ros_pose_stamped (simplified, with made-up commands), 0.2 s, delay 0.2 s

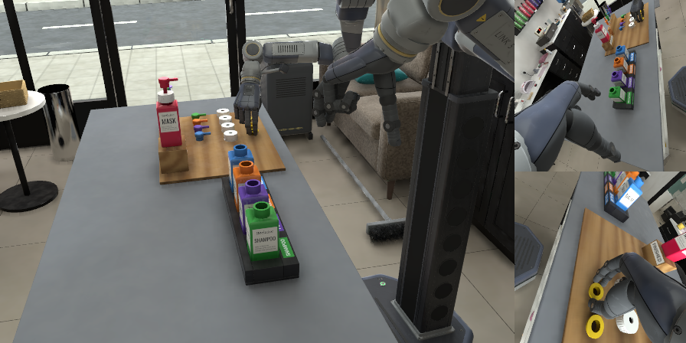R 339 -346 28, 0 0 -100, 42 91 1, 29, tips 15 24 125, 24 67 126, 6 68 125, -10 40 66, -21 39 60. L 381 447 351, 0 0 -100, -48 87 0, 96, tips 15 12 123, 23 -106 124, 6 -106 125, -10 -40 66, -21 -39 60. Base. Camera 683 1043 627, -22 -86 -46, -96 26 -3
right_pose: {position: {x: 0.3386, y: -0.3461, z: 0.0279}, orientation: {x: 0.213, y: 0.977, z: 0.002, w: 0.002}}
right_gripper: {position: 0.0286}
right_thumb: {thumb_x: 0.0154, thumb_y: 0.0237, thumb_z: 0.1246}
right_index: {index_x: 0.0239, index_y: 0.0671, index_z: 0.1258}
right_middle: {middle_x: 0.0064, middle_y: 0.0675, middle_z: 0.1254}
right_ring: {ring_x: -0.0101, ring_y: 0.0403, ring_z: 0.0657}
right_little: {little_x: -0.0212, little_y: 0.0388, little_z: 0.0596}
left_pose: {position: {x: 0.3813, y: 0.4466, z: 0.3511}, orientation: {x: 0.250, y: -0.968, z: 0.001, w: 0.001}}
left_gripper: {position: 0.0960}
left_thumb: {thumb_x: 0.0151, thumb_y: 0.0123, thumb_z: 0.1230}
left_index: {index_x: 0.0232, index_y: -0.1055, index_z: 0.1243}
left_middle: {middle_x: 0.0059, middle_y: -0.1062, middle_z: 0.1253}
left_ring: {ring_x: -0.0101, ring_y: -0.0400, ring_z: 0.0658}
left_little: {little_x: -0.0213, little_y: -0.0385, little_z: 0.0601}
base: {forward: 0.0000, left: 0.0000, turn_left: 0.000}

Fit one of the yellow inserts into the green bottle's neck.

right_pose: {position: {x: 0.3384, y: -0.3456, z: 0.0243}, orientation: {x: 0.212, y: 0.977, z: 0.002, w: 0.002}}
right_gripper: {position: 0.0099}
right_thumb: {thumb_x: 0.0154, thumb_y: 0.0312, thumb_z: 0.1228}
right_index: {index_x: 0.0230, index_y: 0.0620, index_z: 0.1244}
right_middle: {middle_x: 0.0064, middle_y: 0.0630, middle_z: 0.1240}
right_ring: {ring_x: -0.0101, ring_y: 0.0403, ring_z: 0.0643}
right_little: {little_x: -0.0212, little_y: 0.0388, little_z: 0.0581}
left_pose: {position: {x: 0.3811, y: 0.4466, z: 0.3511}, orientation: {x: 0.250, y: -0.968, z: 0.001, w: 0.001}}
left_thumb: {thumb_x: 0.0151, thumb_y: 0.0120, thumb_z: 0.1231}
left_index: {index_x: 0.0226, index_y: -0.1057, index_z: 0.1242}
left_middle: {middle_x: 0.0055, middle_y: -0.1062, middle_z: 0.1253}
left_ring: {ring_x: -0.0102, ring_y: -0.0400, ring_z: 0.0658}
left_little: {little_x: -0.0207, little_y: -0.0386, little_z: 0.0605}
